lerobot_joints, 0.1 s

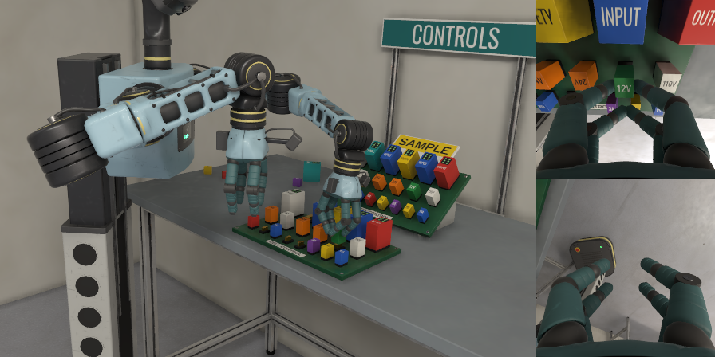R joints 100 102 -76 132 105 -109 128, 297 -385 222, 0 0 -100, -10 -99 0, 36, tips 18 -26 131, 19 26 131, -19 26 131, -19 -26 131. L joints 92 -8 -104 56 -72 78 17, 474 -102 66, -13 -9 -99, 72 -69 -3, 15, tips 19 14 130, 19 -17 131, -19 -3 127, -19 6 128. Torso joints 707. Base. Camera 379 -1309 541, -5 96 -28, 100 6 2
{"right_j1.pos": 100.5, "right_j2.pos": 102.1, "right_j3.pos": -76.0, "right_j4.pos": 131.8, "right_j5.pos": 104.9, "right_j6.pos": -109.4, "right_j7.pos": 127.9, "right_grip.pos": 32, "right_thumb_x.pos": 18.1, "right_thumb_y.pos": -26.1, "right_thumb_z.pos": 130.6, "right_index_x.pos": 18.6, "right_index_y.pos": 26.2, "right_index_z.pos": 131.0, "right_middle_x.pos": -18.6, "right_middle_y.pos": 26.1, "right_middle_z.pos": 130.8, "right_ring_x.pos": -18.6, "right_ring_y.pos": -25.8, "right_ring_z.pos": 131.0, "left_j1.pos": 91.7, "left_j2.pos": -7.6, "left_j3.pos": -103.6, "left_j4.pos": 56.1, "left_j5.pos": -71.8, "left_j6.pos": 78.5, "left_j7.pos": 17.4, "left_grip.pos": 13, "left_thumb_x.pos": 19.2, "left_thumb_y.pos": 14.0, "left_thumb_z.pos": 130.3, "left_index_x.pos": 18.6, "left_index_y.pos": -17.1, "left_index_z.pos": 130.8, "left_middle_x.pos": -18.6, "left_middle_y.pos": -3.3, "left_middle_z.pos": 126.9, "left_ring_x.pos": -18.6, "left_ring_y.pos": 6.2, "left_ring_z.pos": 127.5, "t1.pos": 706.9, "forward.pos": 0.0, "left.pos": 0.0, "turn_left.pos": 0.0}

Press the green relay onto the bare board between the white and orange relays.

{"right_j1.pos": 100.4, "right_j2.pos": 102.0, "right_j3.pos": -76.0, "right_j4.pos": 131.7, "right_j5.pos": 104.8, "right_j6.pos": -109.4, "right_j7.pos": 127.9, "right_grip.pos": 32, "right_thumb_x.pos": 18.1, "right_thumb_y.pos": -26.1, "right_thumb_z.pos": 130.5, "right_index_x.pos": 18.6, "right_index_y.pos": 26.2, "right_index_z.pos": 131.0, "right_middle_x.pos": -18.6, "right_middle_y.pos": 26.2, "right_middle_z.pos": 130.8, "right_ring_x.pos": -18.6, "right_ring_y.pos": -26.1, "right_ring_z.pos": 131.1, "left_j1.pos": 90.4, "left_j2.pos": -8.0, "left_j3.pos": -104.3, "left_j4.pos": 55.3, "left_j5.pos": -72.4, "left_j6.pos": 77.5, "left_j7.pos": 17.0, "left_grip.pos": 0, "left_thumb_x.pos": 19.1, "left_thumb_y.pos": -13.0, "left_thumb_z.pos": 116.2, "left_index_x.pos": 16.6, "left_index_y.pos": 24.9, "left_index_z.pos": 101.8, "left_middle_x.pos": -18.6, "left_middle_y.pos": 24.1, "left_middle_z.pos": 105.0, "left_ring_x.pos": -18.6, "left_ring_y.pos": -22.8, "left_ring_z.pos": 106.5, "t1.pos": 706.8, "forward.pos": 0.0, "left.pos": 0.0, "turn_left.pos": 0.0}
